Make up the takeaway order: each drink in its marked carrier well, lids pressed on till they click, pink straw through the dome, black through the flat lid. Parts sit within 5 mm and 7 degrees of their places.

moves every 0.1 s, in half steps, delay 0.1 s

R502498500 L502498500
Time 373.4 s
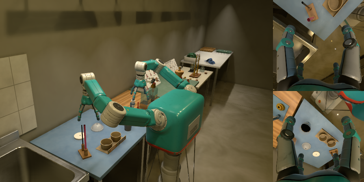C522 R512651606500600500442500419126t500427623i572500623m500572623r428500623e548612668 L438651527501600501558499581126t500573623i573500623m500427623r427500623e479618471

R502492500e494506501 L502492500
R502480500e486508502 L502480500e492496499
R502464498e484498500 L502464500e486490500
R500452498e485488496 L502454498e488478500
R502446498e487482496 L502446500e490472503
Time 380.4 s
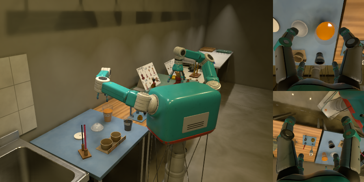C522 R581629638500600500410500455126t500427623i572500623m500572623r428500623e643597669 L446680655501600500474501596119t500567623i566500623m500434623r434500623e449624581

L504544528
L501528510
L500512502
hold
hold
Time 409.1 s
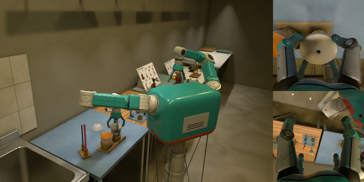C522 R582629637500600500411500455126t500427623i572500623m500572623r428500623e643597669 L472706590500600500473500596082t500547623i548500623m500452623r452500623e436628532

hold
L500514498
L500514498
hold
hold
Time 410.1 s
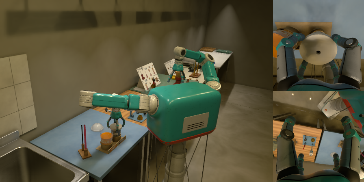C522 R582629638500600500411500455126t500427623i572500623m500572623r428500623e643597669 L472706590500600500473500596085t500549623i550500623m500450623r450500623e436628532

L502494498t500507500i507500500m500494500r494500500
L500480498t500514500i514500500m500486500r486500500
L498466500i515500500m500485500r485500500
L489448510t500511500i510500500
L477440522m500495500
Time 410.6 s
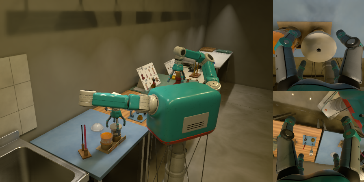C522 R581629638500600500410500455126t500427623i572500623m500572623r428500623e643597669 L472703590500600500473500596111t500563623i563500623m500438623r437500623e436626531

L455462541t500503500
L438490558t500499500
L427510569t500499500e498512543
L425522571
L427532569
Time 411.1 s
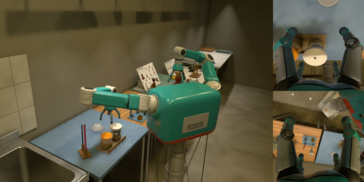C522 R581629638500600500410500455126t500427623i572500623m500572623r428500623e643597669 L458696602500600500473500596121t500567623i567500623m500432623r433500623e436625536

L430542563
L430552563
L434556560
L445560552
L455562541
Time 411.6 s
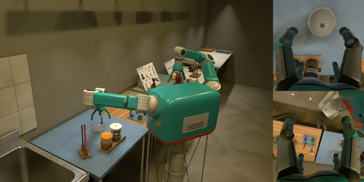C522 R581629638500600500410500455126t500427623i572500623m500572623r428500623e643597669 L438709620500600500473500596121t500567623i567500623m500432623r433500623e437635551

L473548524
L489532510
L496516501
hold
hold
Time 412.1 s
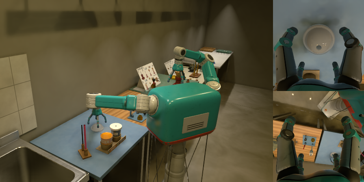C522 R581629638500600500411500455126t500427623i572500623m500572623r428500623e643597669 L431721627500600500473500596121t500567623i567500623m500433623r433500623e439643559

hold
L500508500
L500520502
L500536502
L500546500
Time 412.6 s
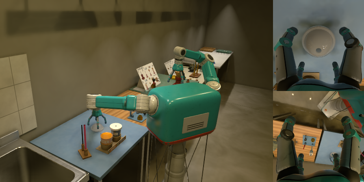C522 R581629638500600500411500455126t500427623i572500623m500572623r428500623e643597669 L431724627500600500473500596121t500567623i567500623m500433623r433500623e440644560

L500538500
L500522500
L500510498
hold
hold
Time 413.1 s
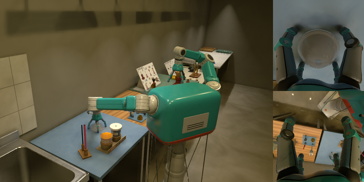C522 R581629638500600500411500455126t500427623i572500623m500572623r428500623e643597669 L431732627500600500473500596121t500567623i567500623m500433623r433500623e441649562

hold
Lt500492500i492500500m500509500r509500500
Lt500488500i488500500m500512500r512500500
Li489500500m500512500r512500500
Lt500493500i490500500m500505500r505500500
Lt500496500i501500500m500501500r501500500
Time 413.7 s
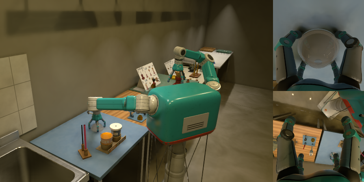C522 R581629638500600500411500455126t500427623i572500623m500572623r428500623e643597669 L431732627500600500473500596099t500556623i557500623m500443623r443500623e441649562

Lt500505500i496500500m500505500r505500500
Lt500502501i490500501m500512501r512500501
Lm500511501r511500501
L502490498
L503476493
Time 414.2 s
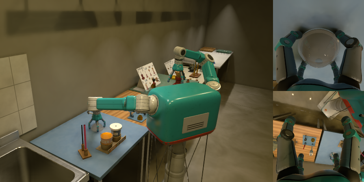C522 R581629638500600500411500455126t500427623i572500623m500572623r428500623e643597669 L431732627500600500473500596098t500558624i556500623m500446623r445500623e441649562

L508456483
L515438465
L523428446t500498500
L529426433i492500500
L530428427r508500500
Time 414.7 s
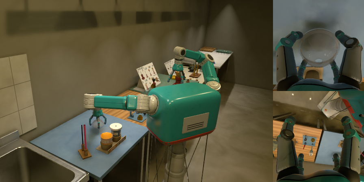C522 R581629638500600500411500455126t500427623i572500623m500572623r428500623e643597669 L435718618499600501473499596098t500558624i555500624m500446623r446500623e437640552

L532428425t500499500
L534428424m500509500
L534430424e505440424
L533436420
L534446416
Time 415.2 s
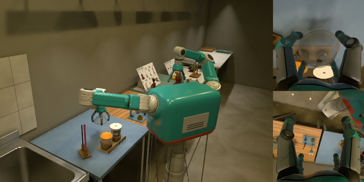C522 R581629638500600500411500455126t500427623i572500623m500572623r428500623e643597669 L444698598499600501473499596098t500558624i554500623m500446623r447500623e436625531

L538462410
L541476405
L541490405
L536500414
L528510431
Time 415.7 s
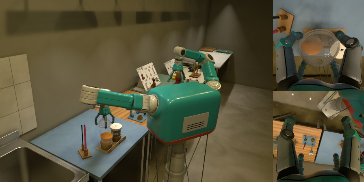C522 R582629637500600500411500455126t500427623i572500623m500572623r428500623e643597669 L455692573499600500473499596098t500558624i554500623m500447623r447500623e444612508

L518518457
L509514480
L503506493
L500500498m500508500
hold
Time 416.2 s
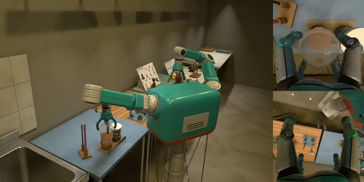C522 R581629638500600500411500455126t500427623i572500623m500572623r428500623e643597669 L459695565500600500473500596098t500558624i555500623m500447623r446500623e449608501

hold
L500498500i491500501m500507501
L500502502
L500506502
L500508500
L500508498
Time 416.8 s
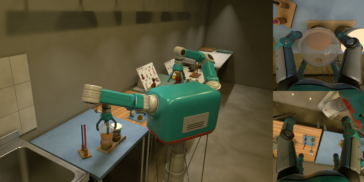C522 R581629638500600500411500455126t500427623i572500623m500572623r428500623e643597669 L458696565500600500473500596098t500558624i556500623m500447624r445500623e449608502

L500508498m500507500
L500508500
L500508500
hold
hold
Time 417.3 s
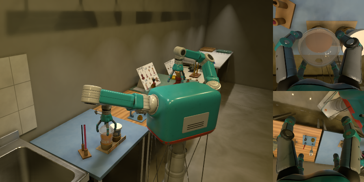C522 R582629638500600500410500455126t500427623i572500623m500572623r428500623e643597669 L458699565500600500473500596098t500558624i556500623m500447624r445500623e448609503

hold
hold
hold
hold
hold
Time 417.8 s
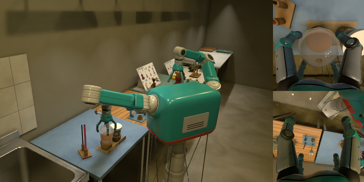C522 R582629638500600500411500455126t500427623i572500623m500572623r428500623e643597669 L458699565500600500473500596098t500558624i556500623m500447624r445500623e448609503

hold
Li493500500m500505500r507500500
Lt500499500i498500500m500501500r502500500
Lt500501500i501500500m500499500r499500500
Lt500503500i502500500m500498500r498500500
Lt500504500i503500500m500497500r497500500
Li503500500
Lt500501500i502500500m500496500r497500500
Lt500499499
L500494500m500497500
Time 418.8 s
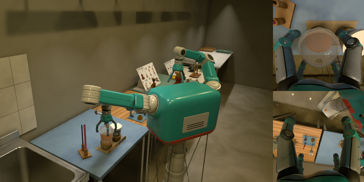C522 R581629638500600500411500455126t500427623i572500623m500572623r428500623e643597669 L458699565500600500473500596107t500562624i560500623m500442624r440500623e448609503

L500486498
L502482498
L502486500
hold
hold
